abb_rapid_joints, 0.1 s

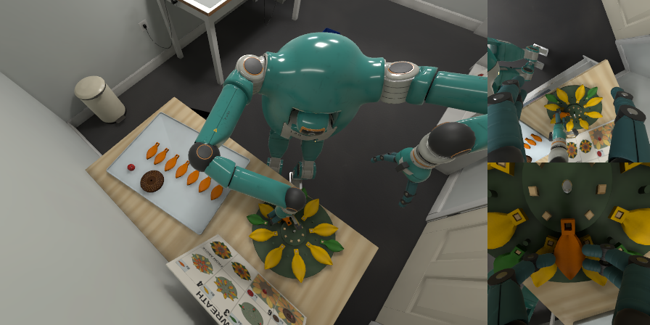R joints 98 43 -87 102 -94 76 -45, 438 -63 807, -4 -3 -100, 58 -81 0, 36, tips 0 -27 130, 12 26 130, -12 27 131. L joints 120 86 -75 128 -64 93 90, 359 223 1059, 0 1 -100, 93 36 0, 126, tips 0 75 145, 12 -74 147, -12 -74 147. Torso joints 438. Base. Camera 651 -150 1711, -42 -10 -90, -13 99 -5
T_ROB_R: MoveAbsJ [98.4,43.3,-87.3,102.0,-93.8,76.3,-45.4], vmax, fine, tool0;
T_ROB_R: g_MoveTo 35.8;
T_ROB_R: Set_thumb [0.0,-26.9,129.6];
T_ROB_R: Set_index [11.5,25.5,130.4];
T_ROB_R: Set_middle [-11.5,26.5,130.8];
T_ROB_L: MoveAbsJ [119.7,86.1,-74.8,127.6,-63.6,93.1,90.3], vmax, fine, tool0;
T_ROB_L: g_MoveTo 126.1;
T_ROB_L: Set_thumb [0.0,75.1,145.4];
T_ROB_L: Set_index [11.5,-74.1,146.5];
T_ROB_L: Set_middle [-11.5,-74.1,146.5];
Set_torso [438.4];
Set_base [0.0,0.0,0.0];

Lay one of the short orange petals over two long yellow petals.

T_ROB_R: MoveAbsJ [98.3,43.0,-87.4,101.8,-94.0,76.1,-45.4], vmax, fine, tool0;
T_ROB_R: g_MoveTo 21.1;
T_ROB_R: Set_thumb [0.0,-24.3,128.8];
T_ROB_R: Set_index [11.5,23.8,130.1];
T_ROB_R: Set_middle [-11.5,23.7,130.2];
Set_base [0.0,0.1,0.0];
